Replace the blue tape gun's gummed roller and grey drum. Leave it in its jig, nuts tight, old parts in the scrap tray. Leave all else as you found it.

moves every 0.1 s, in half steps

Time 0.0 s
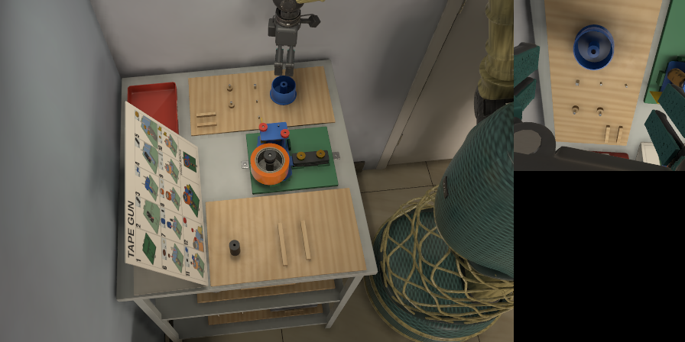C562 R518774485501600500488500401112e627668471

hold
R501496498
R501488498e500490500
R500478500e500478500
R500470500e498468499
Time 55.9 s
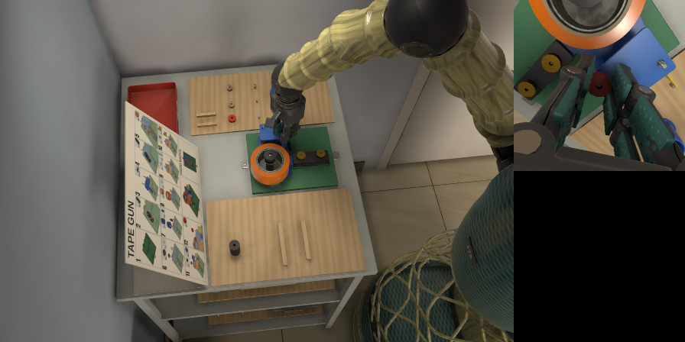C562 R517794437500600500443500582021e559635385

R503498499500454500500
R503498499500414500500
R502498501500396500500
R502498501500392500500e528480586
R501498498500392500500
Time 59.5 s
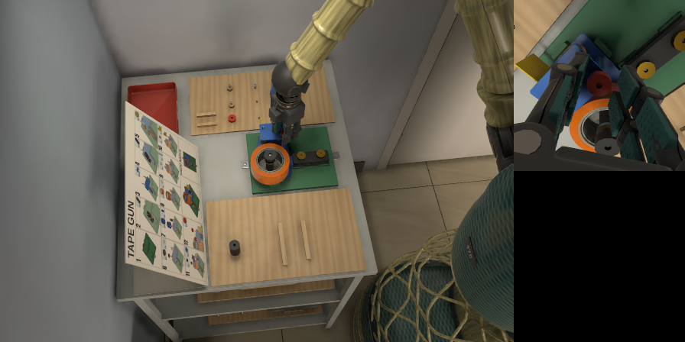C562 R517794437500600500548500412033e579633446

R501498498500606500500
R501498498500606500500
R500500500500608500500
R500500500499606502500
R500498500499606502500
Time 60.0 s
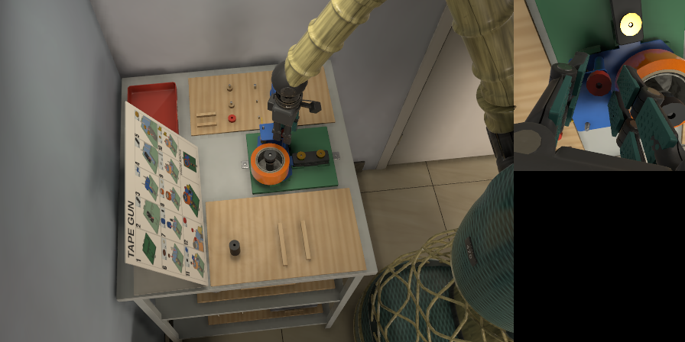C562 R517794436500600500450500413033e573629425

R503498499498608499500
R501500498498608499500
R500500500500606500500
R500500500500606500500
R501498498500606500500
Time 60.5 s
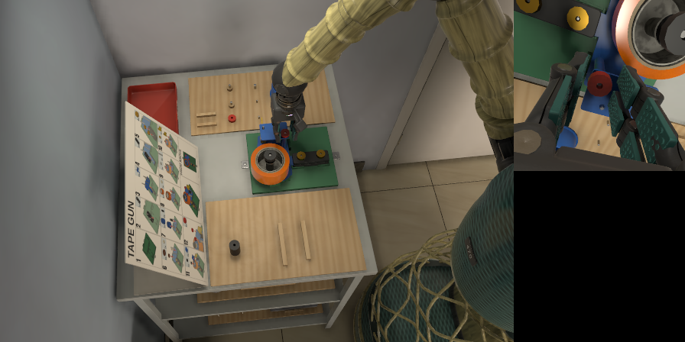C562 R517793437500600500400500498033e566630406

R501500498500608500500e478512429
R501500498500606500500
R499500502500600500500
R500500500500570500500
R501500498500536500500
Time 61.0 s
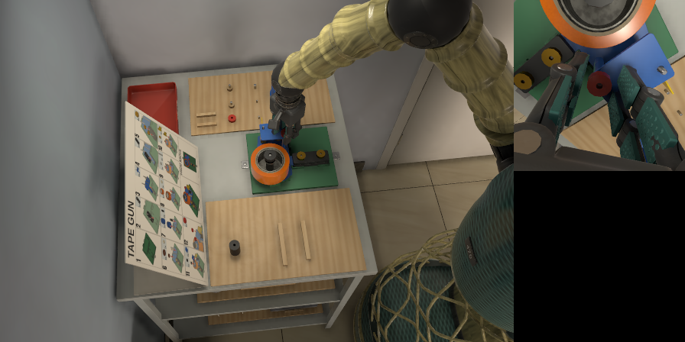C562 R517793436500600500437500578033e560634387

R502500501500516500500
hold
hold
R501498498500498500479
hold
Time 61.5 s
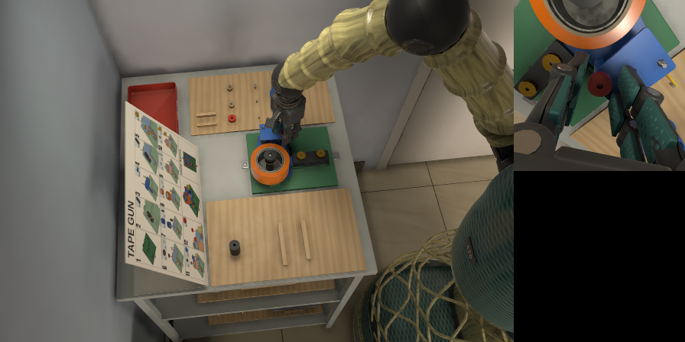C562 R517793436500600500443500582031e560635386

hold
hold
R501500498500492500500
R501500498500454500500
R503500499500414500500
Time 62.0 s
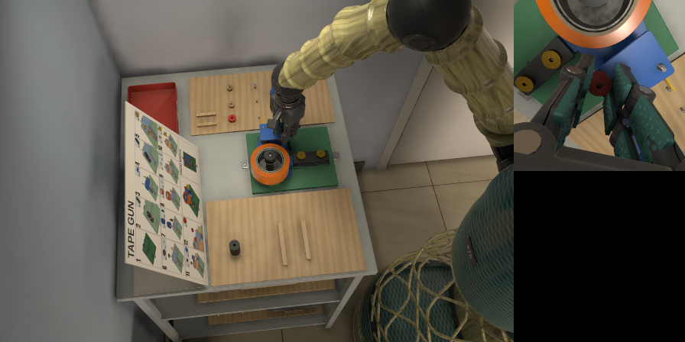C562 R517793436500600501431500573021e561634389

R502500501500396500500
R502500501500392500500
R500500500500392500500
R500500500500390500500
R502500501500392500500
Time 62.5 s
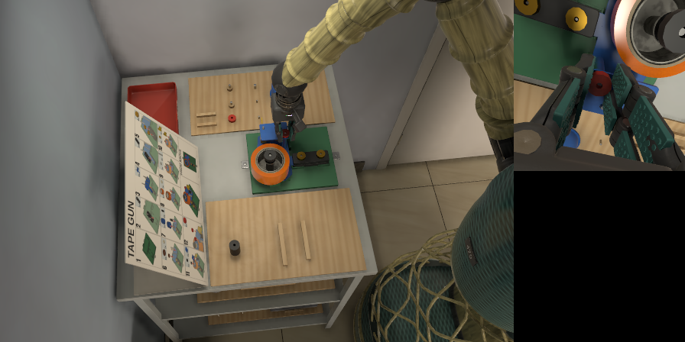C562 R517793436500600500402500480021e567629409

R502500501500394500500
R500500500500394500500
R500500500500394500500
R500500500500392500500e525506576
R501500498502394501500
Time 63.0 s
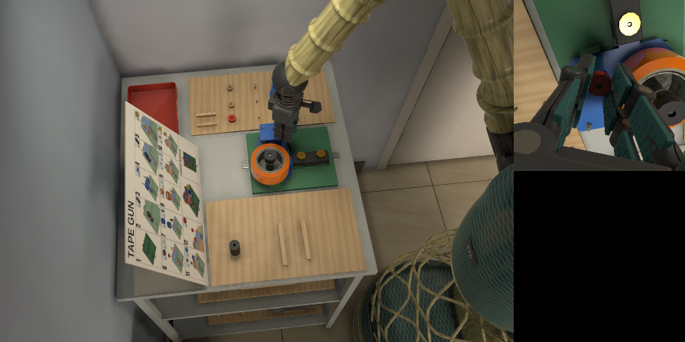C562 R517793437500600500467500406021e574629429

R501500498502394501500
R501500498500392500500
R501500498500394500500e526522587
R501500498502394501500
R501500498500394500500
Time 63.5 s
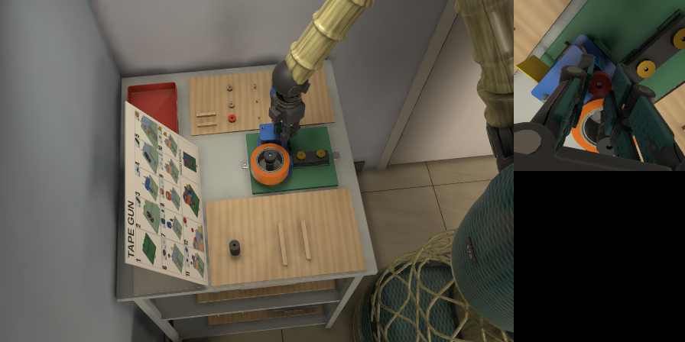C562 R517793437500600500563500422021e581634450

R501500498500394500500
R501500498500392500500e528544592
R501500498500398500500
R501500498500430500500
R501500498500464500512
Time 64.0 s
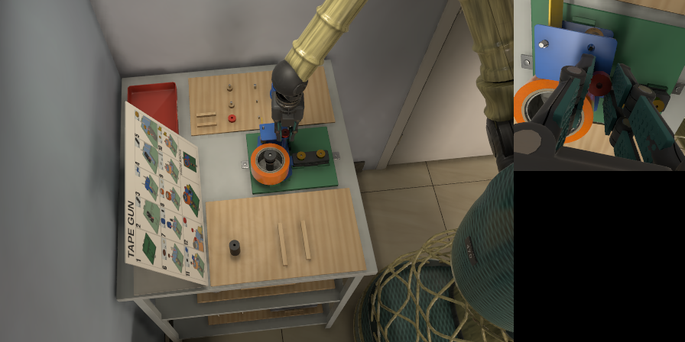C562 R517793437500600500600500502021e587644471

R501500498500484500500
hold
hold
R500498500500508500500
R501498498500546500500e491480470
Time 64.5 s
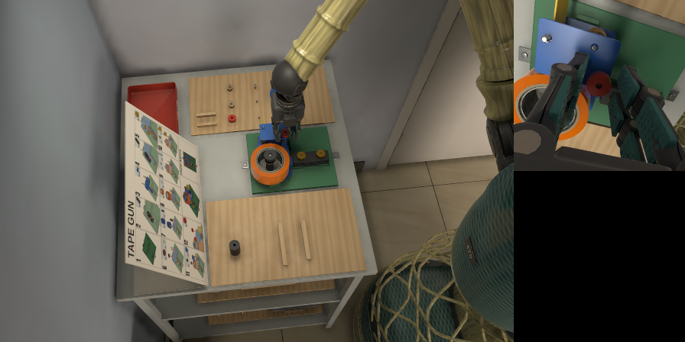C562 R517793437500600500600500507033e588645472

R501500498500586500500
R499500496500606500500
R499498497500610500500
R501498498500606500500
R502500501500606500500
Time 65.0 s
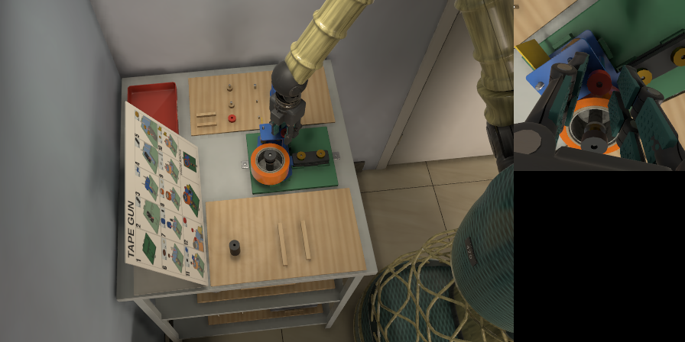C562 R517793436500600500565500424033e581634450

R500500500500608500500e478478427
R501498498499608502500
R501498498499606502500
R500500500498606499500
R500500500498606499500
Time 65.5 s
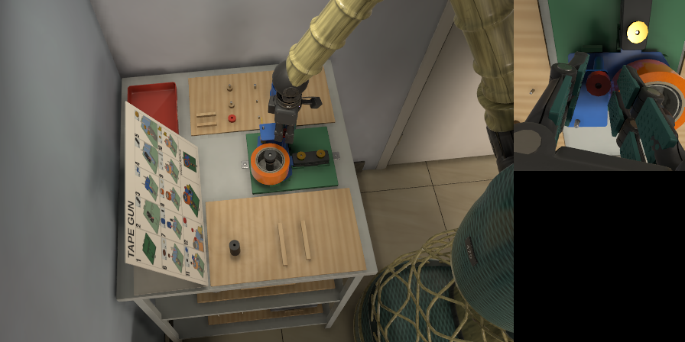C562 R517793436500600500468500405033e574630430

R500500500500606500500
R502500501500606500500
R501498498500606500500
R501498498500606500500
R501500498498608499500
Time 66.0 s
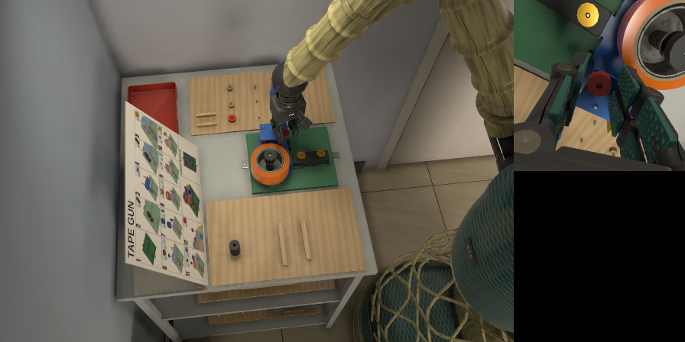C562 R517793436500600500402500478033e568629410

R500500500498606499500
R500500500500606500500
R501500498500606500500
R501498498500602500500e479518430
R500500500500570500500
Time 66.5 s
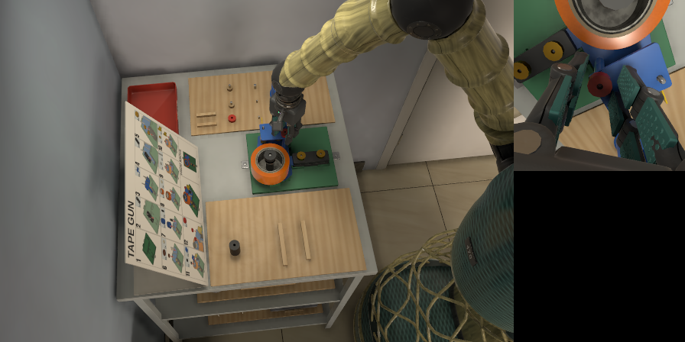C562 R517793436500600500430500571033e561633390

R502500501500536500500
R501500503500514500500
hold
hold
R501500498500500500479
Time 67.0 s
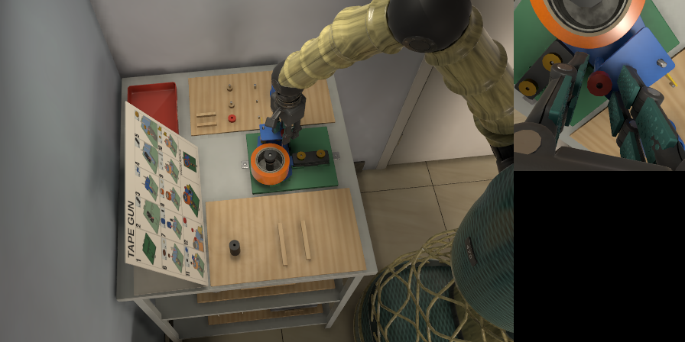C562 R517793437500600500443500582033e560634387

hold
hold
hold
hold
hold
R501498498500454500500
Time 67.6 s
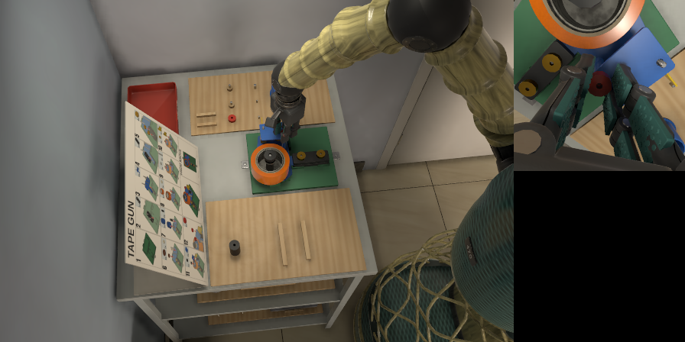C562 R517793437500600500443500582021e560634387

R501498498502408501500
R502498501500392500500
R502498501500392500500
R500498500500392500500
R500498500500392500500
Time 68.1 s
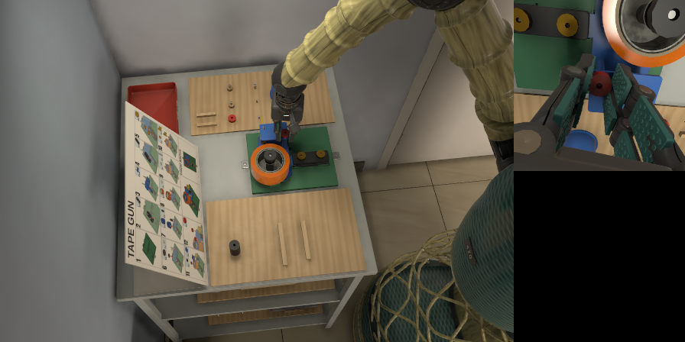C562 R517793436500600501400500500021e566630405

R502498501500394500500
R502498501500394500500
R500498500500394500500
R500498500500392500500
R500498500500392500500
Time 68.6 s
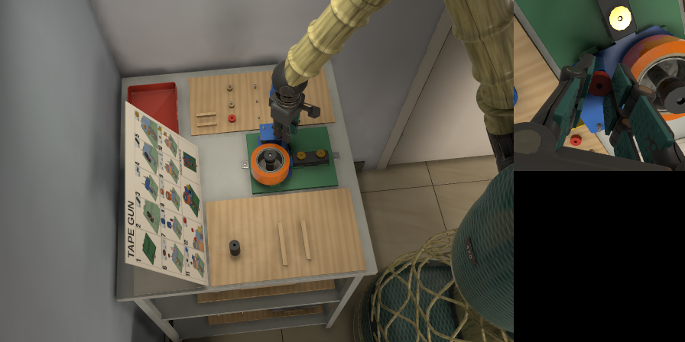C562 R517793437500600500448500415021e573629425

R501498498502392501500e523508575
R501498498502394501500
R501498498500394500500
R501498498500392500500
R501498498500392500500
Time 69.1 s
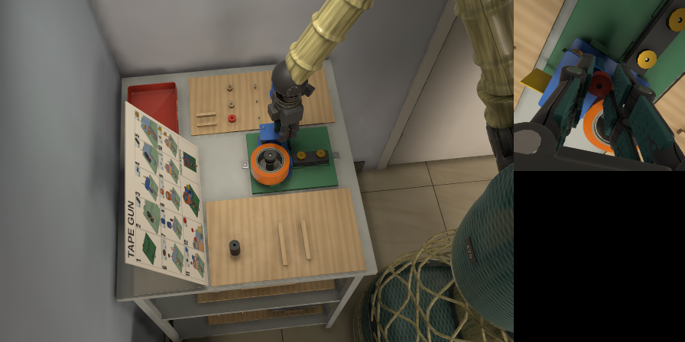C562 R517793437500600500546500411021e580633446

R501498498500392500500
R501498498500394500500
R501498498500394500500
R501498498500398500500e530546586
R501498498499428502500
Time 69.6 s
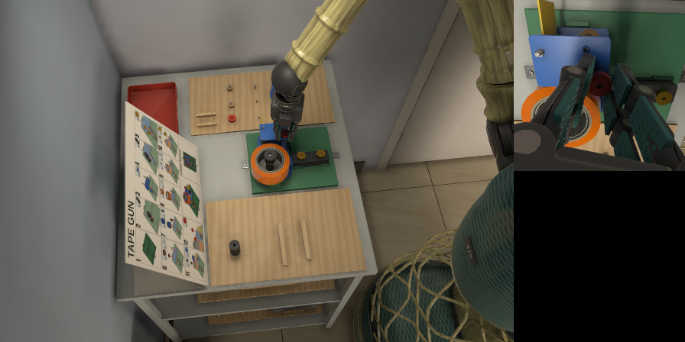C562 R517793437501600501600500491021e587643469

R501498498499462502512
R501498498500486500500
hold
hold
R500500500500508500500
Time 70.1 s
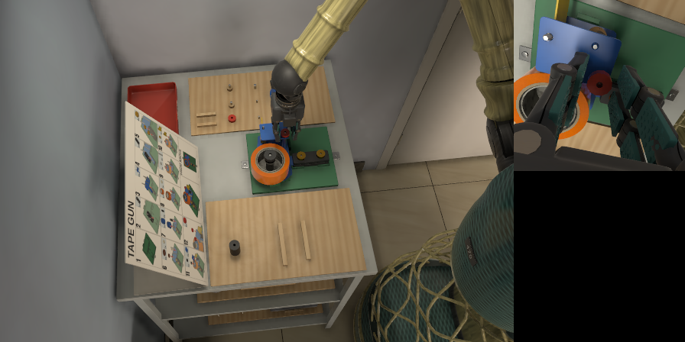C562 R517793437500600500600500509033e588645473

R501500498500544500500
R501500498500586500500
R499498496499604502500e475458424
R501498498499608502500
R502500501500608500500
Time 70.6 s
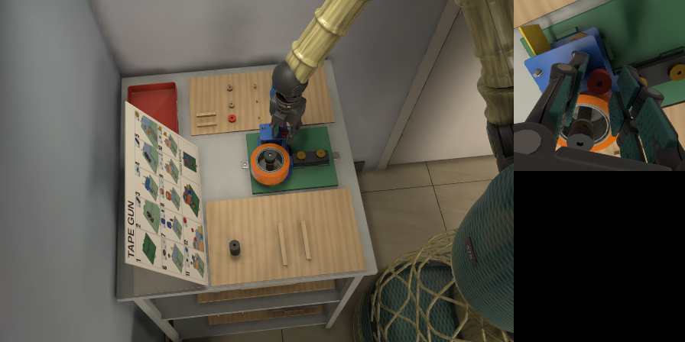C562 R517793436500600500579500439033e583636456

R500500500498608499500
R499498497498606499500
R500498500500606500500
R500498500500606500500
R501500498500606500500
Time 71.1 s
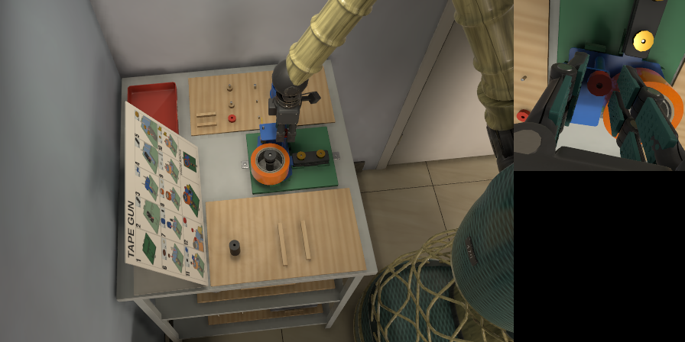C562 R517793437500600500488500401034e576630434

R501500498500606500500
R500500500498608499500
R502498501498606499500e482500441
R502500501500606500500
R501500498500606500500
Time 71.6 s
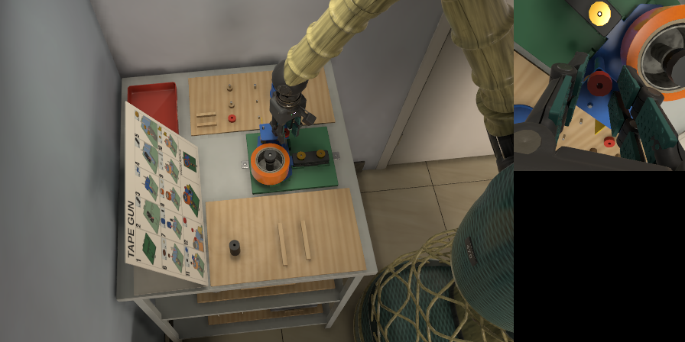C562 R517793437500600500409500459033e569629415

R499498497500606500500
R500498500500606500500
R502500501500606500500
R503500499500608500500e478516429
R501500498500600500500
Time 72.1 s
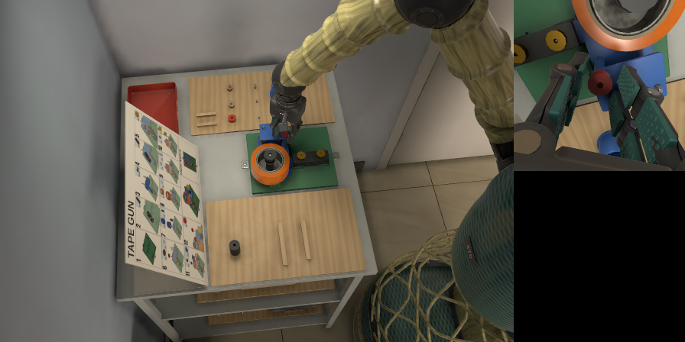C562 R517793437500600500418500557033e563632394

R500500500500568500500
R500500500500538500500
R500500500500516500500
hold
hold
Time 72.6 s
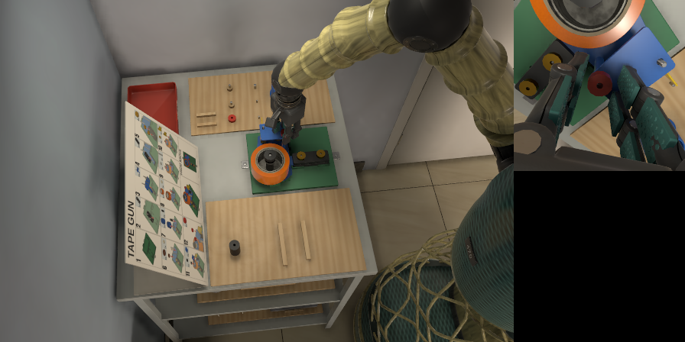C562 R517793437500600500443500582033e560634387

R501498498500498500478
hold
hold
hold
hold
hold
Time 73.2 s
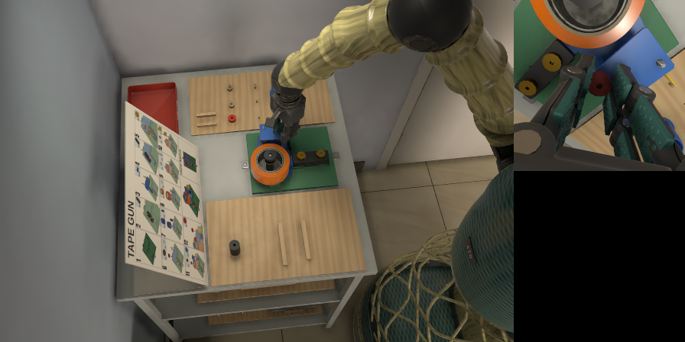C562 R517793436500600500442500582021e560634387

R503500499500458500500
R503500499500414500500
R502500501500398500500
R502500501500396500500
R500500500500396500500
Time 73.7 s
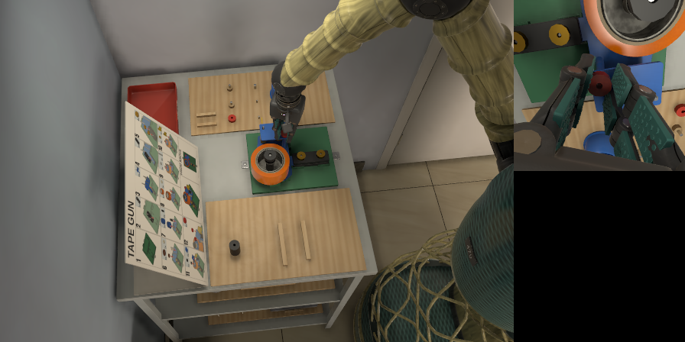C562 R517793436500600501403500525021e565630401

R500500500500396500500
R502500501500398500500
R500500500500400500500
R500500500500400500500
R500500500500398500500
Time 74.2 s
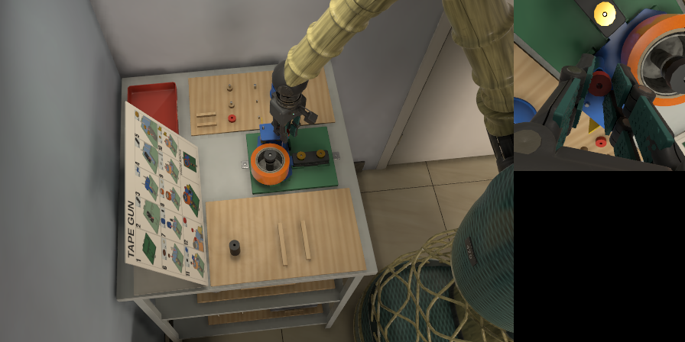C562 R517793437500600500425500434021e571629420

R500500500500398500500
R501500498500398500500
R501500498500398500500e524510573
R501500498502400501500
R501500498502400501500
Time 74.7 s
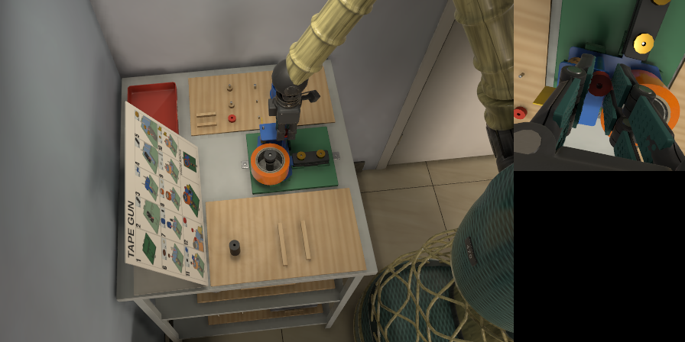C562 R517793437500600500513500401021e578631439

R499500497502400501500e524522580
R501500498500398500500
R500500500500398500500
R501500498502398501500
R501500498500400500500
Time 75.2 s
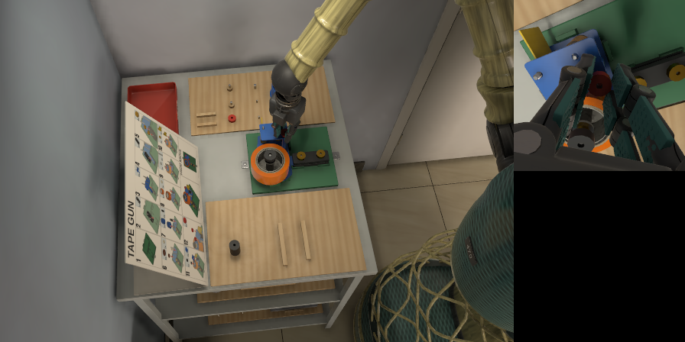C562 R517793437500600501589500455021e584638461

R501500498500400500500
R500500500500404500500
R501500498500432500500
R501498498500464500500e511520531
R501494498500486500500
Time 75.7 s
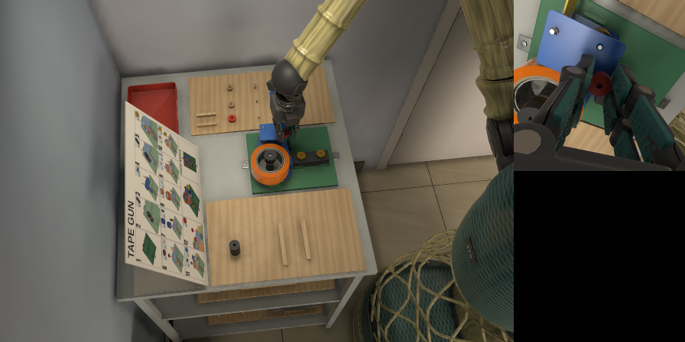C562 R517793437500600500597500525021e590648477

R501490498
R501488498
R501488498500500500500
R500492500
hold
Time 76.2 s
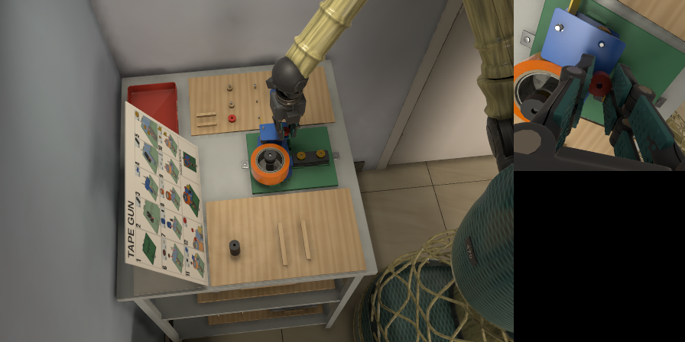C562 R517790436500600500596500526021e592647477

hold
hold
R503486499
R505472504500504500500
R513474517500512500500
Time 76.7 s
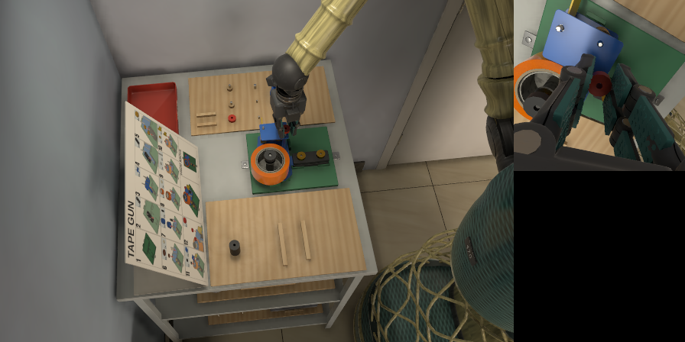C562 R517787437500600500597500525021e594646478

R521486532500520500500
R526502547500528500500
R532516555500534500500e529494508
R535524558500536500500e525496506
R535526558503536499500e518494502
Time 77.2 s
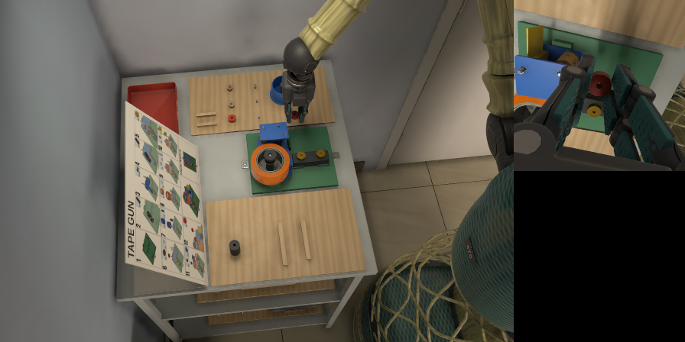C562 R525789450500600499600500498021e603644480

R536528556503536499500e513494500
R534530556500534500500e506492496
R535534558500536500500e489482475
R535536558503536499500e481482470
R535534558503536499500e486494485
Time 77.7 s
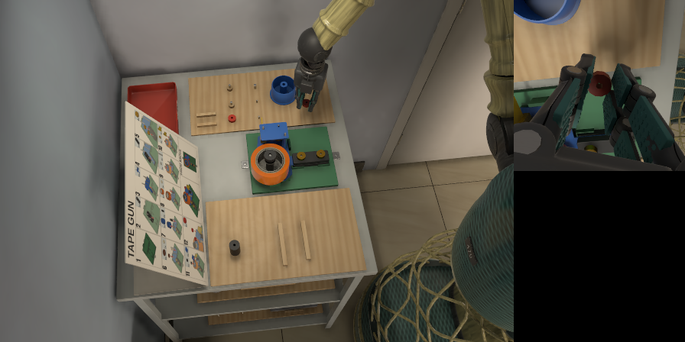C562 R535798466500600500593500464021e603642478

R534534556500534500500
R530540548500528500500
R522544535502522501500
R512546521503514499500
R504544508
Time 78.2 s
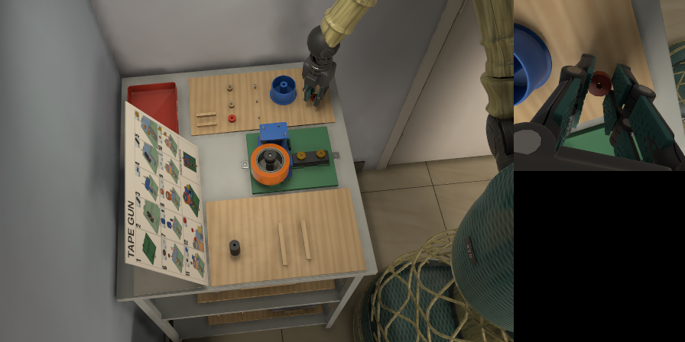C562 R542810477500600500582500443021e598645479

R502536501
R502524501499500502500
R501512498
R501504498500500500512
hold
